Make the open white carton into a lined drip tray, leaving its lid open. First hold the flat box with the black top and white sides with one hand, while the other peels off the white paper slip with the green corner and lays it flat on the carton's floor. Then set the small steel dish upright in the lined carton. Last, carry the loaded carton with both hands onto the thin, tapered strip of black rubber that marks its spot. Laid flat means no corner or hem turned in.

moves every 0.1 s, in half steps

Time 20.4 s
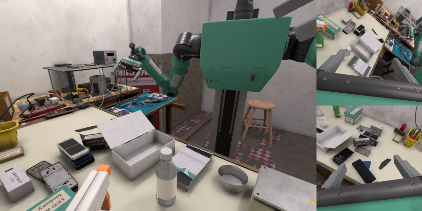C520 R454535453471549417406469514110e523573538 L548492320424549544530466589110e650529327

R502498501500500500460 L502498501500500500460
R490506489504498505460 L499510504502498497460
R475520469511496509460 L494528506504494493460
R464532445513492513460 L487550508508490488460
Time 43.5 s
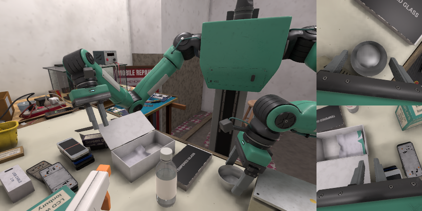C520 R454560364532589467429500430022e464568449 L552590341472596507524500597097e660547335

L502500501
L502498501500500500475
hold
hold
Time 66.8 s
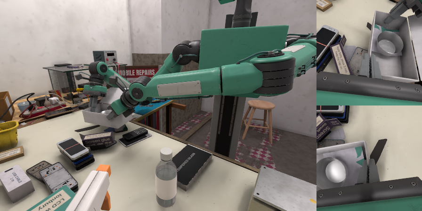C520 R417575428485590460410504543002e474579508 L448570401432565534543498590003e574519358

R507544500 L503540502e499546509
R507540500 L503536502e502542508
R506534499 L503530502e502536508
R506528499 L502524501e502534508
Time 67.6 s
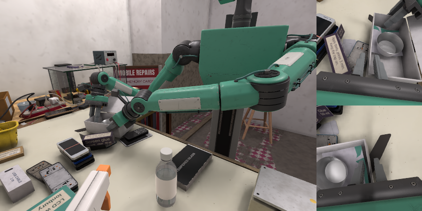C520 R418586428486591460409505542022e480582509 L448580401431564534542498591021e575530360

L504502501
hold
R502494501 L504498501
R502472504 L514478497
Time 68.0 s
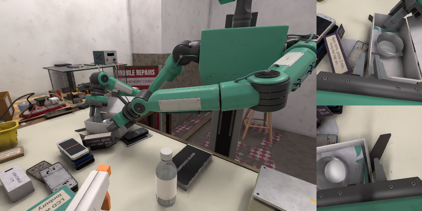C520 R418586428486591460409505542022e480582509 L448580401430564534542498591021e575530360

R503446507 L522452493
R507436504503490502500 L524442489
R509444501509480504500 L522448493
R506464494513472506500e455458506 L514470497
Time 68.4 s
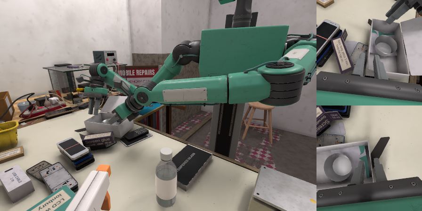C520 R419575429488592462407502535022e473578509 L452571400430564533542498591021e578523354

R505482492514468507500 L506488499
R507494490516466505500
R507496490514466504500
R505496489513466506500e468458508 L503498502
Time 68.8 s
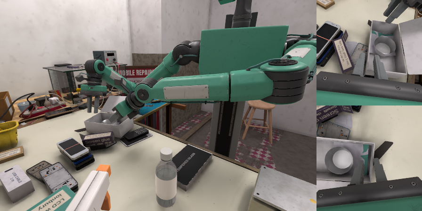C520 R419573427492595470401495512022e466570510 L452569399430564533542498591021e579522353

R505498489514466507500e461438523
R505498492514466507500e461436520
R505498492514466507500
R507498490514466507500
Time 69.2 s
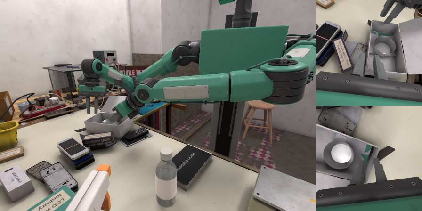C520 R420574424494598479401491486022e458558513 L452569399430564533542498591021e579522353

R505496489514466507500e467444500
R504496491514466504500e464426508
R504496491514466504500e466430501
R504496491514466507500
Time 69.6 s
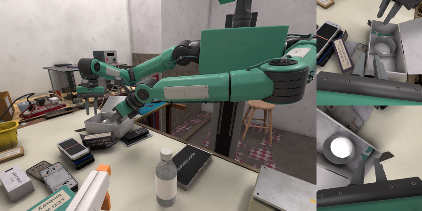C520 R421574422494599488409490460022e451545513 L452569399430564533542498591021e579522353

R504496491514466507500
R504496491514466507500
R503496488513466506500
R503496488513466506500
